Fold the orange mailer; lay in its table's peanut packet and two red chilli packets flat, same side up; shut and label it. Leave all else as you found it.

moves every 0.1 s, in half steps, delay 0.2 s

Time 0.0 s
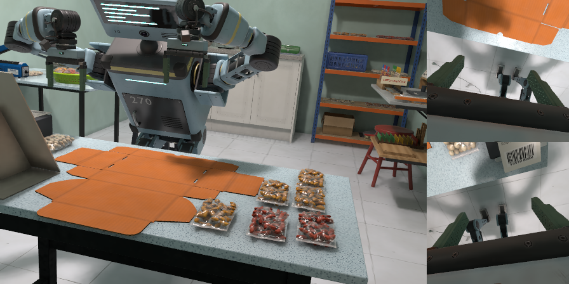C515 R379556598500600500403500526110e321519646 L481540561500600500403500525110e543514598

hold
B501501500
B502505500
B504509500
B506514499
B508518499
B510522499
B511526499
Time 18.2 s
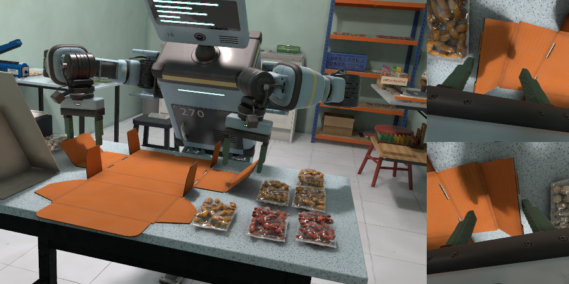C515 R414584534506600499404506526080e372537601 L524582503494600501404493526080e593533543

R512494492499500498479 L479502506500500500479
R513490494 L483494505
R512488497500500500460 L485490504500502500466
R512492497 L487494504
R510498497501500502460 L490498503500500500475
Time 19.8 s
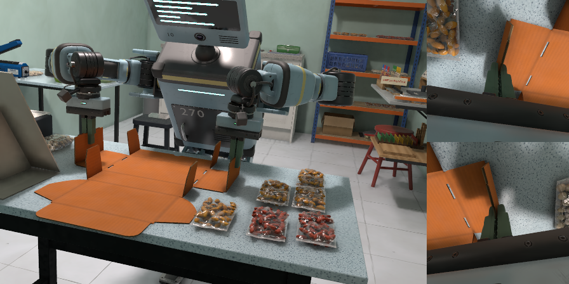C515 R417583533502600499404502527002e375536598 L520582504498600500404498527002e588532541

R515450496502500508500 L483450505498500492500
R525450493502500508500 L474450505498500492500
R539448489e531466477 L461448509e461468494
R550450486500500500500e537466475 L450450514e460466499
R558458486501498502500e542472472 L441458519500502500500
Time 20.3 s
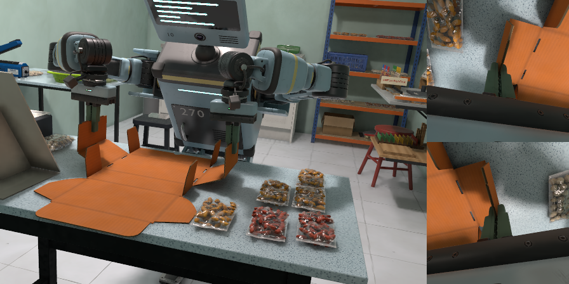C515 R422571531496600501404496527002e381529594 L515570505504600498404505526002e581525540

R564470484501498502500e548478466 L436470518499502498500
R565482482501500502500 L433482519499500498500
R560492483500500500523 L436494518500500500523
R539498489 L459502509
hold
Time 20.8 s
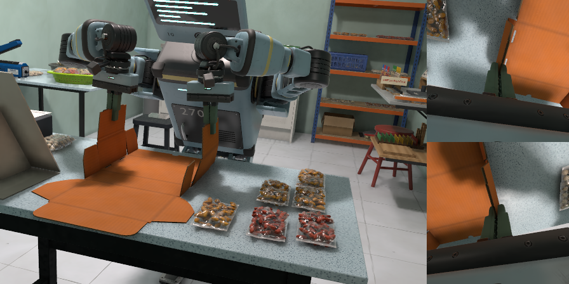C515 R437563527493600502404493527011e394523585 L499562510508600498404508526007e566519539

R502500499500500500500
R498500501500500500520 L502498501501500502520
R483498505499500496500 L517496495501500504500
R465494510498500492526 L533494491502500506526
R458490514498500492500 L541490491502500508500
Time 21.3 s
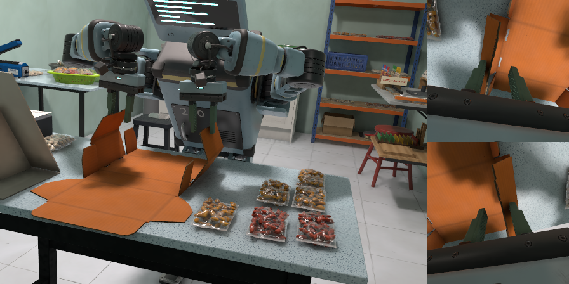C515 R438563527494600501404494527045e393523585 L499562510506600498404506526045e566520539

R463484517498500492521 L540484495502500508521
R484466525 L529466513502500506500
R509452533499494496506e490474517 L511450532501506504503
R549468532496468495500e503482503 L496468545501534504500e510484507
R578496526493442491506e511502489 L487496549502562506500e514498504
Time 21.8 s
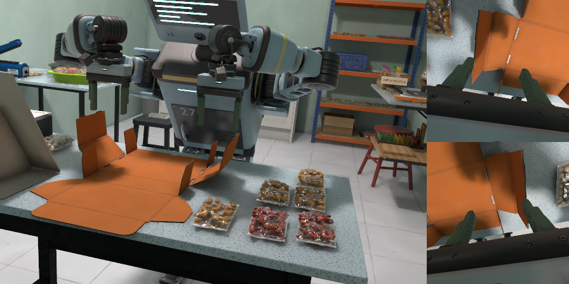C515 R432556533501600499403501525085e386522591 L507555512500600499404500528082e576519541

R595514519492430488500e519516478 L484514548500574508500
R595518519492428488506e519518478 L486520547500578508505
R591526520491426490500 L494524543499578504500
R584540518491426490505 L501532541499578498500
R576556512492428492500 L508538537499578496500
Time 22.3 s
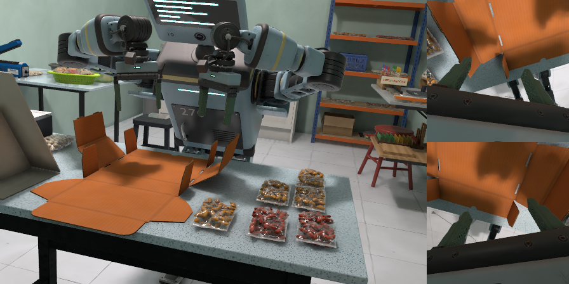C515 R453558538510599496405509470097e389523588 L504557524494600501437496577087e579520541

R569568510490428494504 L512544534497578497505
R567574510488428495500e526544476 L513546532497578497500e513524501
R565574511488430495504e524542481 L513550532496574495500
R557570511490438494500 L511556524497554497500
R544568508493450496500 L506562515499534498500
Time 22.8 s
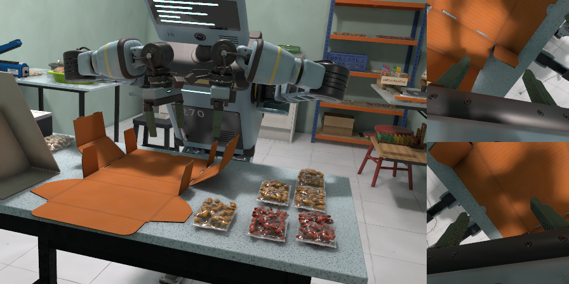C515 R475576542519598497452507413110e398537580 L507570534499600500511500599092e583529540

R526564503495472497500 L504570505499516498500
R509562502 L501572502
R500558508 L501548502500500500500
R500550516500500500500
R500540516
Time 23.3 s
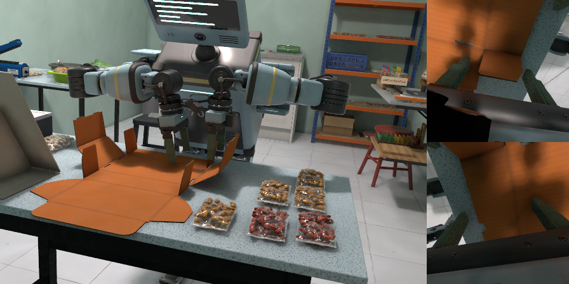C515 R481593543522598497474503403110e400548578 L508586536500600500527500596092e584538539

L499502498
hold
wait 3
L499500496
R500534515
hold
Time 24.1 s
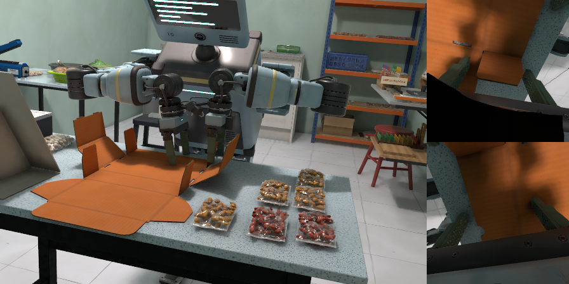C515 R481593544521597492474498403110e399548579 L508587536500600500527500596092e584538539

L499500498
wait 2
L487500491
L479496483
L479484477
L484472471e481480497
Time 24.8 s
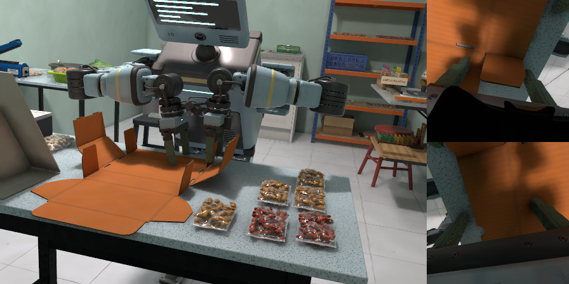C515 R481593544521597492474498403110e399548579 L505586535500600500527500596093e582538538

L485464461e483474499
L482462451
L482468443
L482476435
L481488433
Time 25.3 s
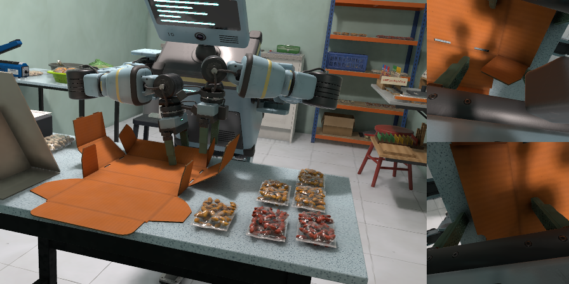C515 R481593544521597492474498403110e399548579 L501576527501600502527498596094e576533537

L482498435
L483508440
L485514448
L491518459
R499530513 L494520473
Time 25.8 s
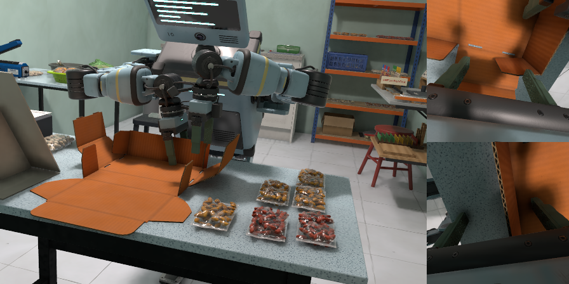C515 R481593544521597492474498403110e399548579 L497575512501600501527499596093e568533536

R492506508e498498501 L498516484e498500501
R483484499
R477478469
R477482440
R477494427
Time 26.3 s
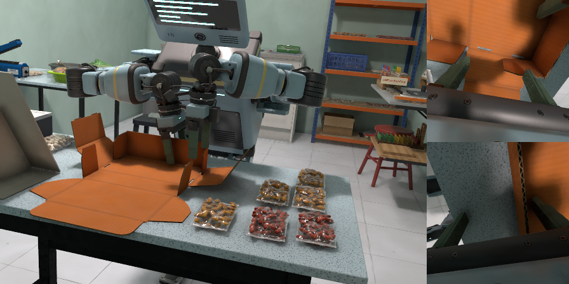C515 R478591541522598497474502403110e399546579 L496576509501600501527499596093e566533536

R479500425
R484508436
R488520451e520502490
R492536479e504510499
R497542503 L500506494
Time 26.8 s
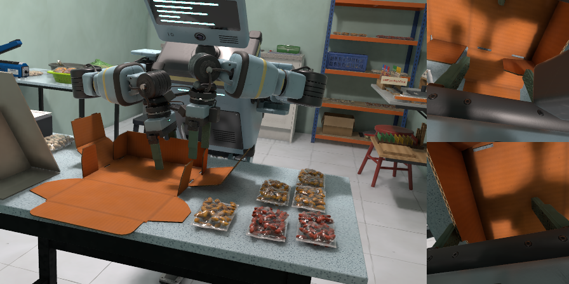C515 R473592524522598499474505403110e405547576 L496576509501600501527499596093e566533536

R498542509 L496482485
L492458465
L484468436
L479494412
L478512408
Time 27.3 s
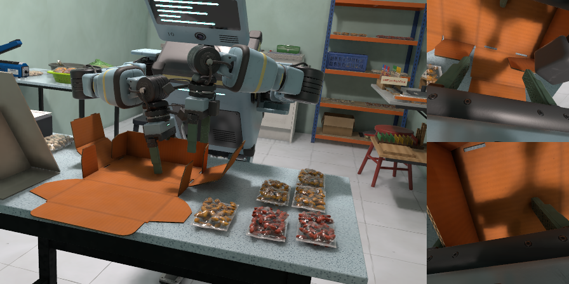C515 R473593524521597493474498403110e403547577 L495570504500600500527500596092e564531536

L481514416
L484530436
L491552459
L496568478e493528498
L499572490e509528495
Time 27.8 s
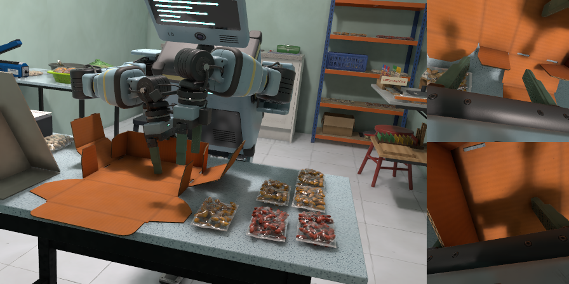C515 R473593524521597492474498403110e403547577 L490576484500600500527500596092e543534537

L499552496
L499522496
L499506498
hold
hold
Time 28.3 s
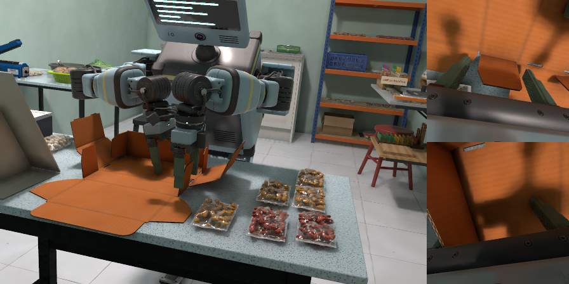C515 R473593524521597492474498403110e403547577 L490586483500600499527500596092e544538537

R498534509516500498500 L502504506
R498532509520500497500 L507506519
R498530509522500496500 L509498524502502499500
R498530509522500498500 L507482523502504501500
R498530509522500498500 L505468526506504500500
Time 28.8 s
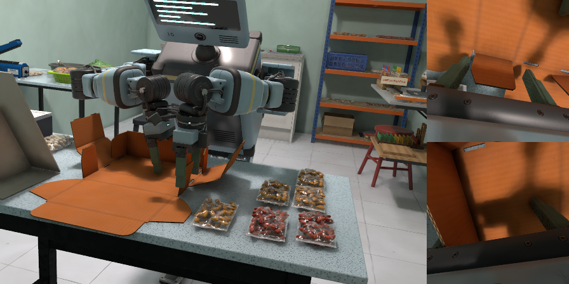C515 R473593524522597494475500403110e403547577 L492586486500600499527501596093e550538536

R498530509524502495500 L508462535512504497500
L510462543517506495500
L510468551523506493500
L514478556523506493500e511488501
L517488560521506494492e521490500
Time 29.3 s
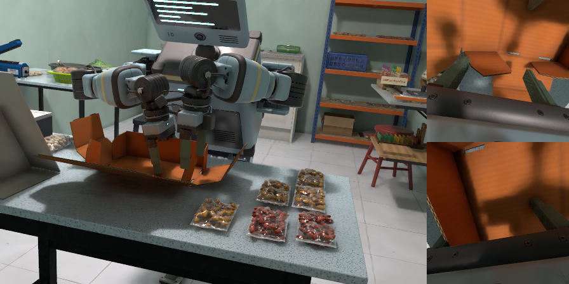C515 R473593524523597498474504403110e404547576 L494575495501600507531493595094e553533536

L518502555513506496500e531502498
L515514548504504499490e543512498
L510522537496504501500e541512499
L506524521490502503496e535508500
L503526510488502503500
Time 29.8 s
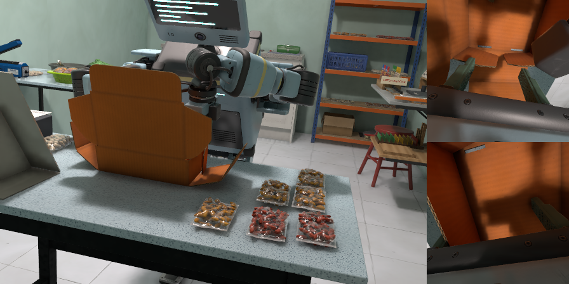C515 R473593524523597498474504403110e404547576 L497573508503599511535489593076e563533536

L501526504490502503489
L501524502494500502500
R498532509
R500514506515500500500
R499484504509502502500
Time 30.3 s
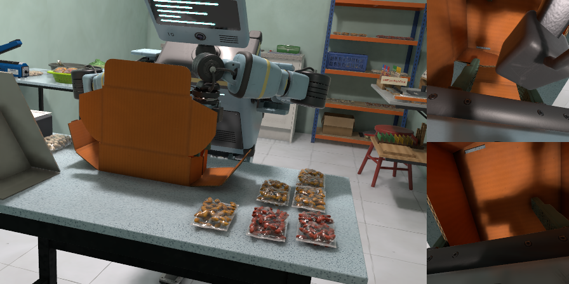C515 R473593524523597498474504403110e404547576 L498576509499600500535501594062e569534536

R501448504504502501500
R503416503500502500496e506452498
R497410505500506500500e501446502
R485410506499514498480e486454510
R458430506498534492500e455470525
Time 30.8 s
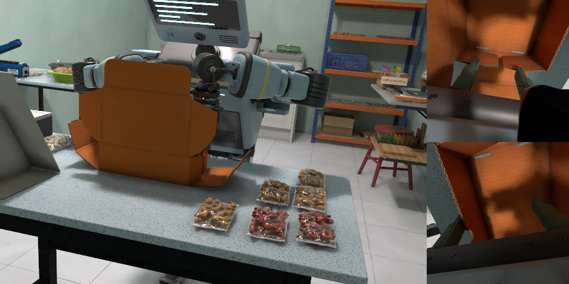C515 R473577525521598497472503404106e405539576 L498576510499600500535500594062e569534536

R430454503494558487482e425486542
R411472502491572484500e408496557
R407476503491574484482e414496562
R405476502491574484500e421496566
R405478502491574484483
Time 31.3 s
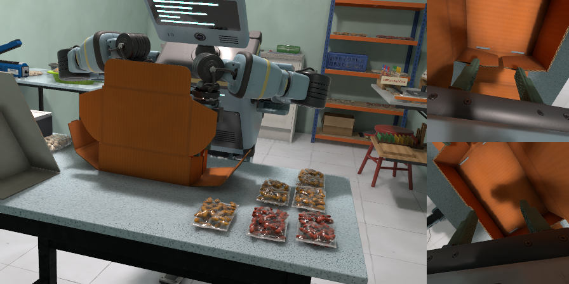C515 R455564526526594478428503431060e386534588 L498576510499600500535500594062e569534536

R403478502491576484500
R403478502491576484482
R403478502491574484500
R402478505491574484489e459494561
R401486509493562483500e462500563
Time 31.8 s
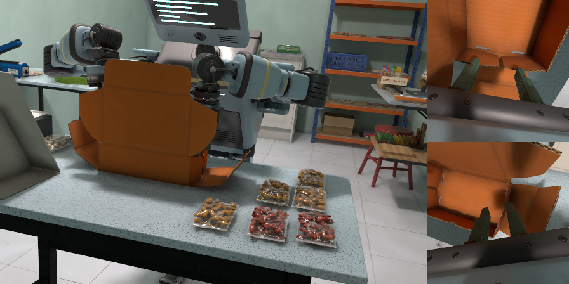C515 R428558528515587454401514493026e370534606 L498576510499600500535500594062e569533536

R402496513494542479497e460512572
R404510519493524477500
R405518523493510475500
R432516517495502481500
R473508506
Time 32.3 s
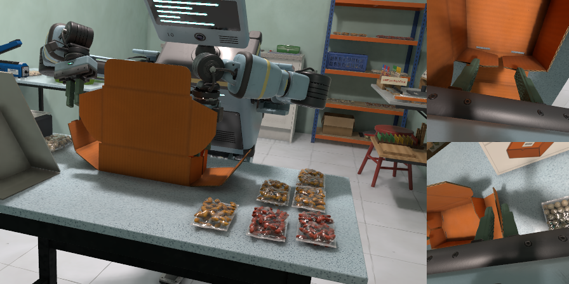C515 R402557532514581444410534526015e359539627 L498576510499600500535500594062e569534536

R498502499
hold
hold
hold
R501502498
R501504498
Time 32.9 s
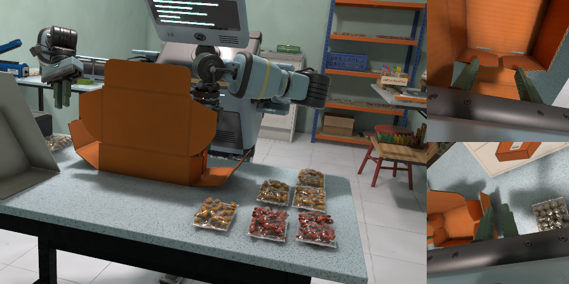C515 R398558533517580443411538526015e358540630 L498576510499600500535500594062e569534536

hold
R499502498
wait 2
R505542495498498492500 L501518502
R510582491496496485500
R524590489496498487500
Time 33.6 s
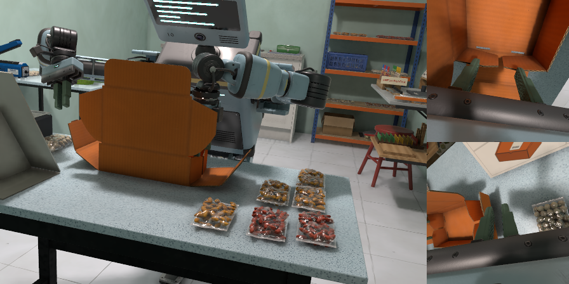C515 R398559533518580442411538525015e357542631 L498576510499600500535500594062e569534536

R544570486e503520489 L501520502
R558540484499500496500e508508475
R562510483499500496506e511502464
R560488483498500494500
R558474484500500492516
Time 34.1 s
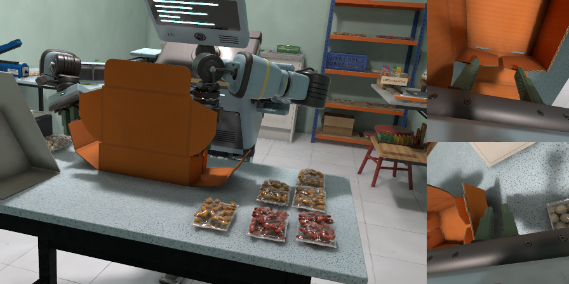C515 R409577530525576441414546523015e358547627 L498576510499600500535500594062e569534536

R560474483498500492500
R564484482498498492516
R565500482
R564514482500500500506e522498454
R554524485504500515500
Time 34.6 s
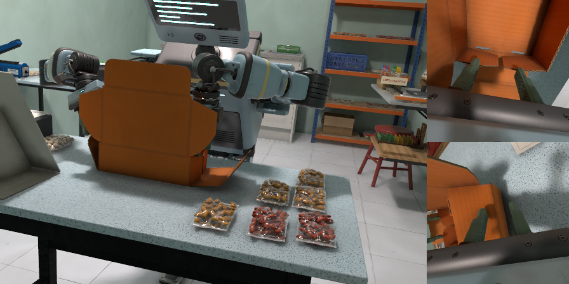C515 R423572526530574440417552522045e362547619 L498576510499600500535500594062e569534536

R544526488509500531494
R531534491514500550500
R517538493517500562483
R503540497516500556500
R500542500513498540490e542484457
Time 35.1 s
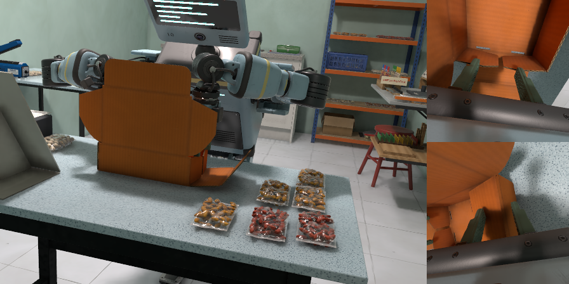C515 R437578522509583445407526525040e375542598 L498576510499600500535500594062e569534536

R490546501508500523490e518498482
R486540502503500512485 L500520500
R480538504504500505500
R486536502505500503491
R490536501
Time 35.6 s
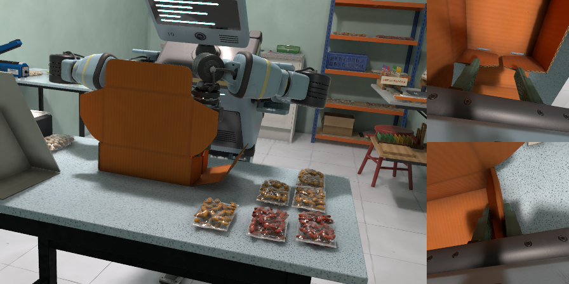C515 R435585522485586450403499526014e379540593 L498576510499600500535500594061e569534536

R494538500
R494542500
R494546500
R494548500
R494554500
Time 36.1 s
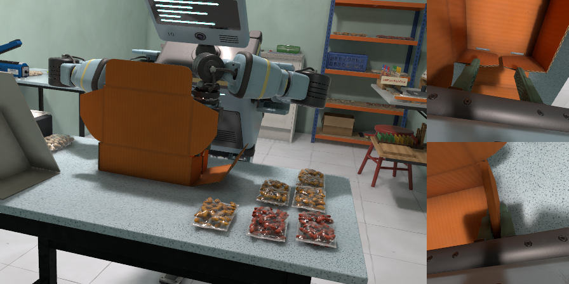C515 R434589523485586450404499526009e379543593 L498576510499600500535500594061e569534536

R494552500
R494546500503500503503
R493546498501500504497
R493544496497500505497
hold
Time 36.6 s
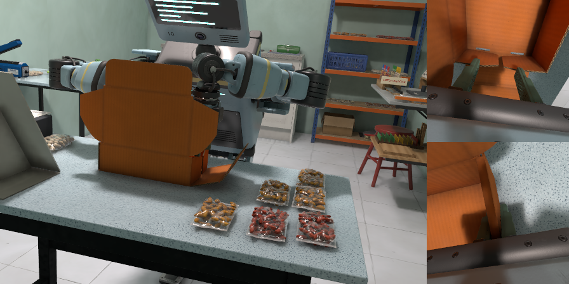C515 R434591523486587454404498526013e380543593 L498576510499600500535500594061e569534536

hold
hold
hold
R499504496500500500500 L499504496500500500500
hold
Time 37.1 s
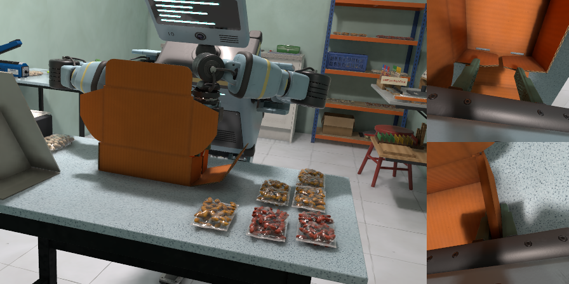C515 R434591523486588454403498526010e380543593 L498576510499600500535500594061e569534536

hold
hold
hold
R494524500495500504497 L500512500503500497500
R489540499491500507500 L501518502505502496500
